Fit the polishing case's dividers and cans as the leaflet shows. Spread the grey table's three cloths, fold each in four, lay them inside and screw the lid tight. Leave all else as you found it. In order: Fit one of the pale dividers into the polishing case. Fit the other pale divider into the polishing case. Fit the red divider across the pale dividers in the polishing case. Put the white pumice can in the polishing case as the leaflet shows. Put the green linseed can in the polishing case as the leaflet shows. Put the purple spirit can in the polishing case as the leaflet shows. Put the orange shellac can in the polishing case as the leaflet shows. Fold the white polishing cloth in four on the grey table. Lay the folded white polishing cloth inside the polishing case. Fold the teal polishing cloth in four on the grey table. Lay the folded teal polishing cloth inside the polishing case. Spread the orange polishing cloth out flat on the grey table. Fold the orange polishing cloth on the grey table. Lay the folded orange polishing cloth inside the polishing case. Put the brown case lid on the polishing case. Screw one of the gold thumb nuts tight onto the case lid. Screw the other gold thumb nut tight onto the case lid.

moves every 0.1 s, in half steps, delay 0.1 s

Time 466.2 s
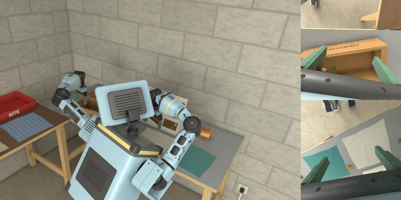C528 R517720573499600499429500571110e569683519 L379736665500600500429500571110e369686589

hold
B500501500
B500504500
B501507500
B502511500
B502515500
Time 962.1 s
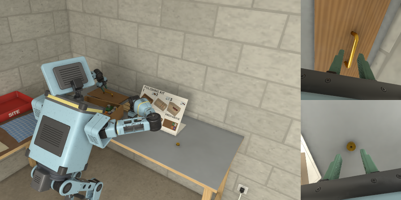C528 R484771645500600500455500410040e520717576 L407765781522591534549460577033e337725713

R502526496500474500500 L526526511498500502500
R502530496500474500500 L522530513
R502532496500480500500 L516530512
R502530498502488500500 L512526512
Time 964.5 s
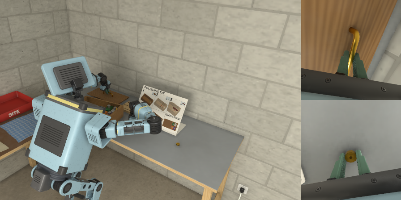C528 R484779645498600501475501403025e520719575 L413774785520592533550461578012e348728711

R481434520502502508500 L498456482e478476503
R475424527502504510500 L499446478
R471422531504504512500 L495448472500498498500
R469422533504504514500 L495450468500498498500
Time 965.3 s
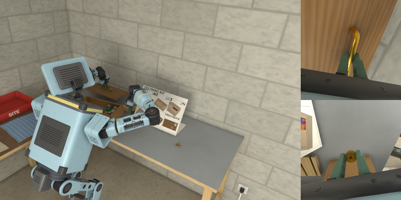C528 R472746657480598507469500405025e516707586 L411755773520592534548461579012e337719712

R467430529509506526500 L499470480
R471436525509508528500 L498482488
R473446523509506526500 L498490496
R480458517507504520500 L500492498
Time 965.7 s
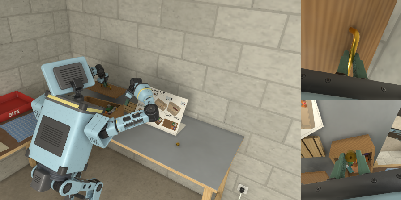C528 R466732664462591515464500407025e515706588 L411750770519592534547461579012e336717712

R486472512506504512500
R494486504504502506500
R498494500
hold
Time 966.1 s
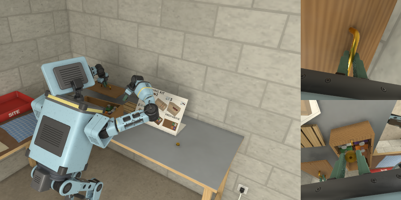C528 R463726666455587519462500407025e515706589 L411749770519592534547461579012e336717712

R500500500
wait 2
L498494492
L496490482
L495482470502498500500e478488499
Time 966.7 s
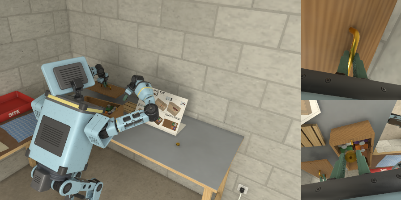C528 R463726666455587519462500407025e515706589 L410749768519592534547461579012e335717712

L495478458e476484499
L493474446500498500500e474486499
L492472440500496500500e474490499
L494468438500496498500e474484497
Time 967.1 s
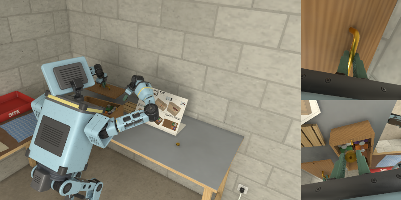C528 R463726666455587519462500407025e515706589 L409744756518592535545461580012e329714712

L494472436e478486497
L492474436500498500500e478484495
Re498494498 L492476436500496500500
L494480434
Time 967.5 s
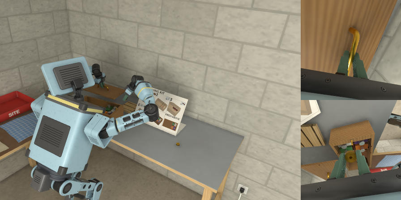C528 R463726666455587518462500407025e515706588 L407740743518592535543461581012e324711711

L496486434500498500500
L498492434500498500500
L498494434500498500500
L498496432500498500500
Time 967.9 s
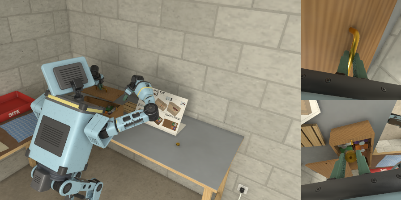C528 R463726666455587519462500407025e515705588 L406738729517592536541461582012e322709711

L496496430500496500500
L498496432
L498496432500498500500e506484496
L498496432500498500500e506482496
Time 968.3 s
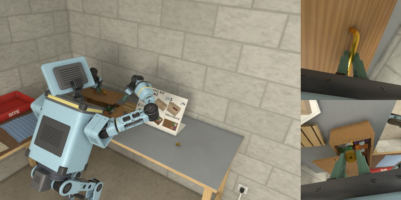C528 R463726666455587519462500407025e515705588 L405738714516592536539461583012e323707710

L496496432500498500500e510484496
L496496432500498500500e516486496
L498496434500498500500e514474492
L500498442500498500500e514462486
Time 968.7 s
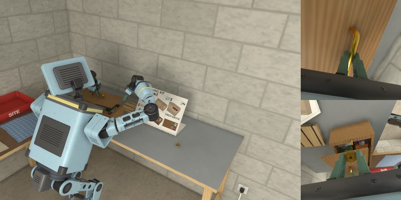C528 R463726666455587519462500407025e515705588 L404738699515592536537461584012e326703709

L499496452500498500500e512468488
L499496466e510484494
L499498480e506492496
L498496492
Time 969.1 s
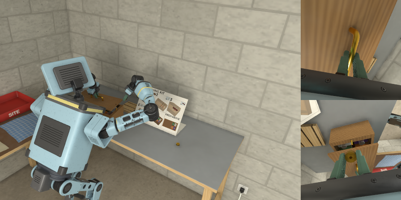C528 R463726666455587519462500407025e515705588 L404739691515592536536461585012e328699707

hold
hold
hold
L502500500500498500500
L502502498
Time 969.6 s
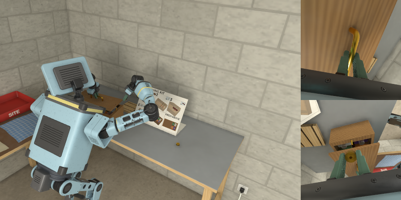C528 R463726666455587519462500407025e515705588 L404739691515592536536461585012e329699707

L502506498
L504510498
L504510498498500502500
L504508498
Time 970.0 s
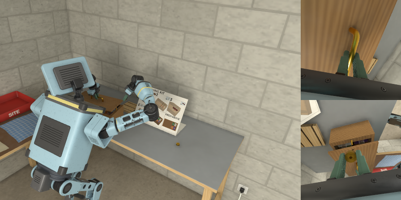C528 R463726666455587519462500407025e515705588 L405741691514592536535461585012e330700708

L504504498
L502500498
L500498498
hold
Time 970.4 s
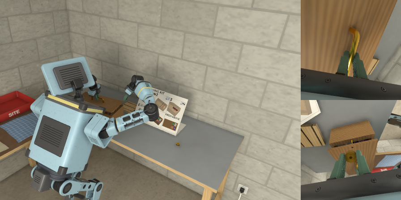C528 R463726666455587519462500407024e515705588 L405742690514593535536462585012e331700708

hold
L498498500
hold
L498500498
L500502498
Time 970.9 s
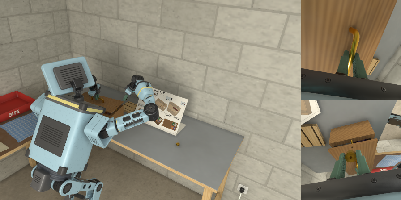C528 R463726666455587519462500407024e515705588 L405743690514593535536462585012e330701708

L500504500
L500506500
L498504498
L498502498
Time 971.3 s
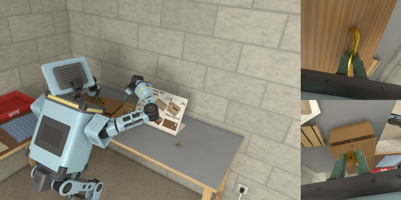C528 R463726666455587519462500407024e515705588 L405745690514593535536462585012e330702708

hold
L500498500
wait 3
L500498498
L500502498
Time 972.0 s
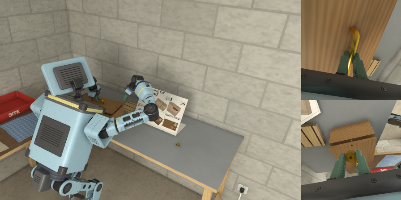C528 R463726666455587519462500407024e515705588 L405745691514593535536462585012e330702709

L500506498
L500510500
L500510500
L500510498
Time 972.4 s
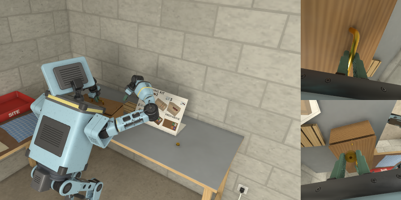C528 R463726666455587519462500407024e515705588 L405748690514593535536462585012e331703709

L500508498
L500504498
L500500500
hold
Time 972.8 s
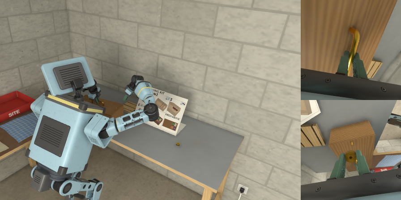C528 R463726666455587519462500407024e515705588 L405750690514592535536462585012e331704709

hold
R498502500500496498500
R494504502500492496500 L500502498502500500510
R490506502500486494500 L500500498500500500504
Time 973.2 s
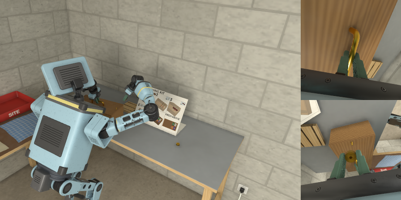C528 R463727666455588518464501407024e515705589 L405750691514592536536462585012e331704709

R488510504500478490500 L500500500500500500510
R486514506500472486500 L498494498
R482516506500468484500 L496486494500500500514
R482516506500466484500 L494476490498500500500
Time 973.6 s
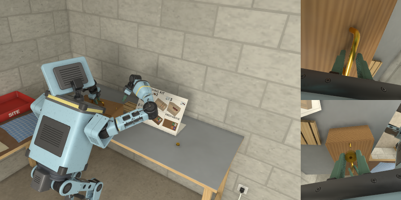C528 R460729667460591510482503402024e512704596 L405749690514592536536461585033e331704709

R482514506500466486500 L488466490e488478494
R484514506500466484500 L474460495494498500500e470478493
R484516506500468484500 L460460503490498502503
R482516508500468484500e481492532 L442464512484498502500
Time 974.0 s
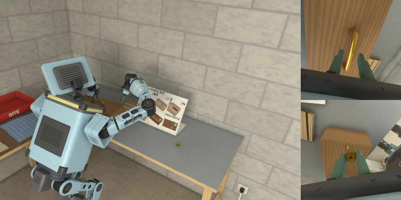C528 R456733668470595502508504400024e509703604 L401741689513593533535464587036e325700708

R484514508500466484500e479490531 L427468522478498501500
R484514508500466484500e479490529 L415470530476496501500
R484514506500466486500 L411474532476496501503
R486514506502466490500 L413474532476496503500
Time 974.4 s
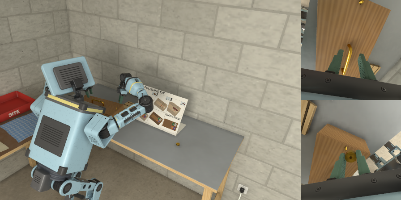C528 R452736670482598496534502406024e504702611 L385734694512598518533479592039e305704706

R490514506504466492500 L415474532476494501500
R494512504504464494500 L421478530478492499500
R492512502504464496500 L425484528484488496500
R492512500504464496500e496504508 L433490524490482492500e433518468
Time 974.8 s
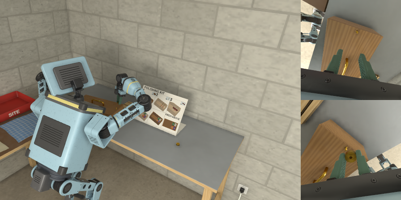C528 R450739671489599495558502419024e503703614 L367729701512599501528495596039e289710701

R494510502504464496500e496504508 L441498520494476490500
R494510502504464498500e496504508 L447502521498472488500
R494512502504462498500 L451504521502470486500
R494512504504462496500 L453506521502470484500
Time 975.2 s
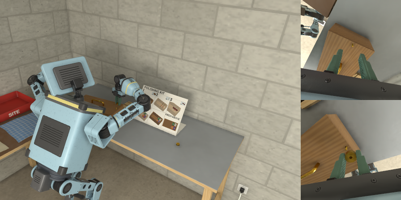C528 R449742671492600495579503438024e502704616 L354728706521598501510497599039e275715693

R494510502504464496500 L453506521502470484500
R494510502504464498500 L451504521502470484500
R494512502504464498500 L451504521502468484500
R492512504504464498500 L451504521502468484500
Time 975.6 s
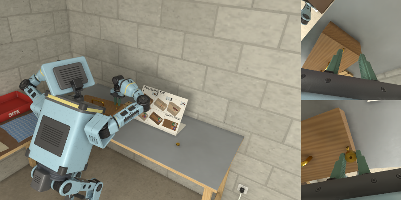C528 R447744671495600497593503463024e501707618 L343729710532594509486496599039e263721683

R492510504504464498500e496502506 L451506521502470484500
R494510504504466496500 L451504521502472484500
R494510502504470496500 L453504519500472486500
R496508502502476498500 L462504517500476488500
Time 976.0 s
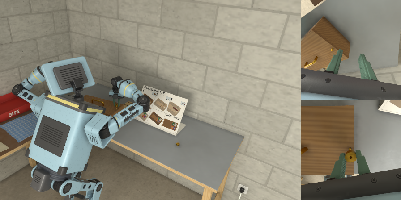C528 R445747672499600499600501492024e501708619 L332731715541589519461498592039e255726672

R498504502502482500500 L470502513502480490500
R498502502500490500500 L480502509502488494500
R500502500500496500500 L490500504500494498500
L496500502
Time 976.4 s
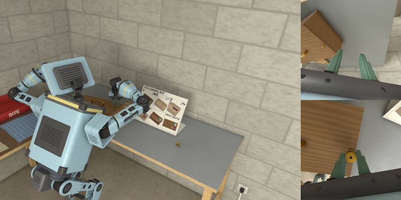C528 R445748673499600500600501501024e500709620 L327731718544587524452500588039e252728667

hold
hold
hold
R500502500
R502504500
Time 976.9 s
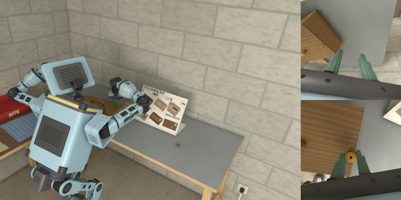C528 R445748673499600500600501501024e501709620 L327731718543587524451500587039e252728667

R502506502
R502506502
R500506500
R500506500
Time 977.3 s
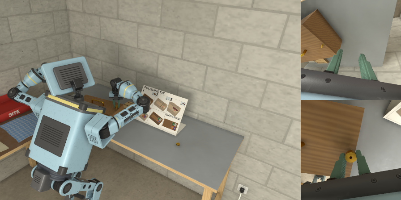C528 R445749673499600500600501501024e501710620 L327731718543587524451500587039e252728667

R500506500
hold
hold
R500500500
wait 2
R500502500
R500504500
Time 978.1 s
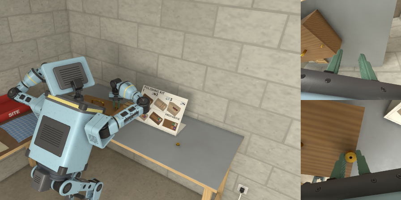C528 R445750673499600500600501501024e501711620 L327731718543587524451500587039e252728667

R500504500
R500504500
R500504500
hold
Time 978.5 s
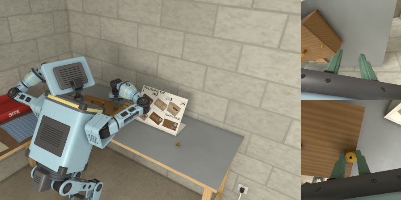C528 R446751673499600500600501501024e501711620 L327731718543587524451500587039e252728667

hold
R500500500
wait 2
R500502500
hold
R500504500
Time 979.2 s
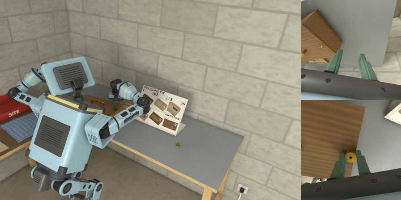C528 R446752673499600500600501501024e501712620 L327731718543587524451500587039e252728667

R500506500
R500506500
R500506500
hold
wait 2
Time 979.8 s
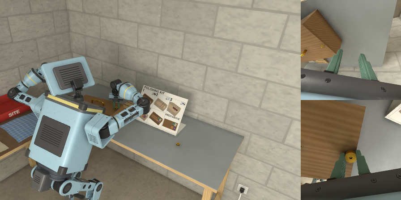C528 R445752673499600500600501501024e501712620 L327731718543587524451500587039e252728667

R500506500500528500500e500490496
R500506500500558500500
R500506500500568500500
R500506500500570500500
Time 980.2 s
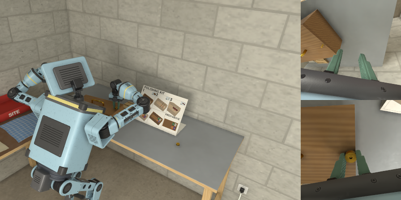C528 R446752673499600501595501468024e501710619 L327731718543587524451500587039e252728667

R500506500498570500500
R500506500498570502500e500490496
R500506500500570502500
R500506500500570500500
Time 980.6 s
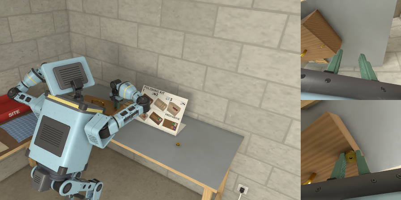C528 R446752673499600500560501420024e501708619 L327731718543587524451500587039e252728667

R500506500500568502500e500488494
R500506500500568502500
R500506500500570500500
R500506500500566502500
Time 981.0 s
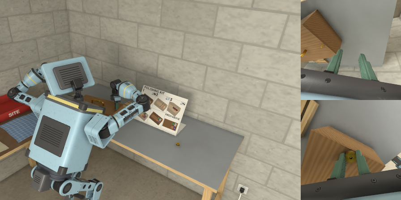C528 R446752673499600501520501402024e501705618 L327731718543587524451500587039e252728667

R500506500500542502500
hold
hold
hold
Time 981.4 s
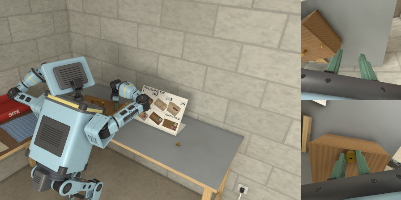C528 R446752673499600500501501400024e501705618 L327731718543587524451500587039e252728667

R500506500500540500500e498488496
R500506500500580502500
R500506500500594502500e496480494
R500506500500594502500
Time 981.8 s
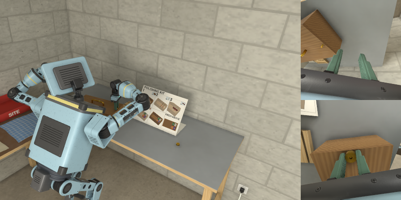C528 R446753673499600501456500410024e500701617 L327731718543587524451500587039e252728667

R500506500500594502500
R500506500500596502500e494482496
R500506500498596502500
R500506502498594502500
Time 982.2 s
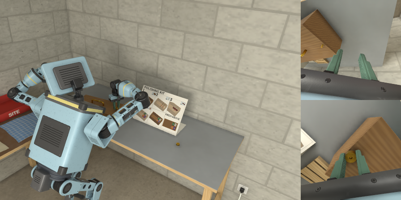C528 R446753673499600500405500469024e499697616 L327731718543587524451500587039e252728667

R500504502500596502500e492478494
R500504502500596502500
R500504500500594502500
R500504500500596502500e492480494
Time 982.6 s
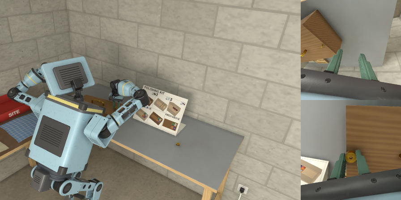C528 R446753673500600501405500531024e497693614 L327731718543587524451500587039e252728667

R500504502500596502500e498494498
R500504502500596502500
R500504502500594502500
R500504500500594502500e504506500
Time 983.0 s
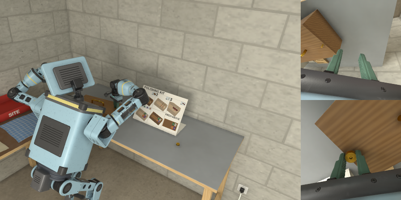C528 R445753673500600500449500586024e496690614 L327731718543587524451500587039e252728667

R500504500500594502500
R500504500500596502500
R500504500502594502500
R500504500502588502500e492480492
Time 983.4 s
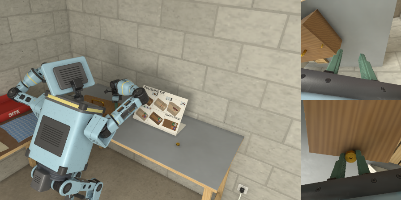C528 R445753673500600500517500598024e496689614 L327731718543587524451500587039e252728667

R500504500500556502500
hold
hold
hold
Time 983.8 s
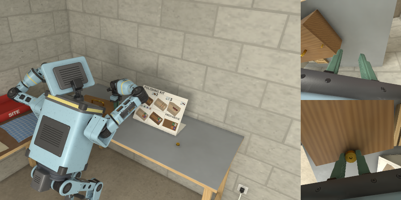C528 R445753673499600500541500591024e495687613 L327731718543587524451500587039e252728667

R500504500500500500511
hold
hold
R500498498
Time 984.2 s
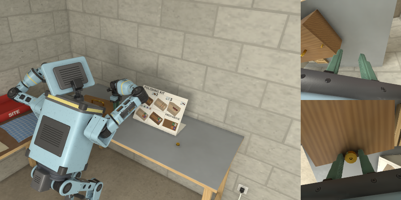C528 R445753673500600500541500591035e495688613 L327731718543587524451500587039e252728667

hold
hold
R500500500500476500500
R500500502500434500500
